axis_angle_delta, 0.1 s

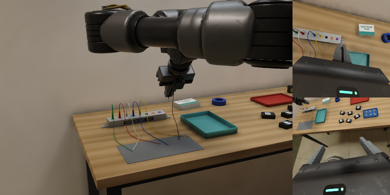R 413 -39 236, 34 68 -65, 86 -51 -7, 110. L 445 610 110, 45 44 -78, 69 -72 0, 4. Camera -477 211 391, 85 45 -28, 46 -89 -2

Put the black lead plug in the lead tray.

right position: 0.0 -0.1 0.0
left position: 0.2 -1.5 0.1; rotation: -0.55 0.48 -0.69 0.7; gripper: 0.0
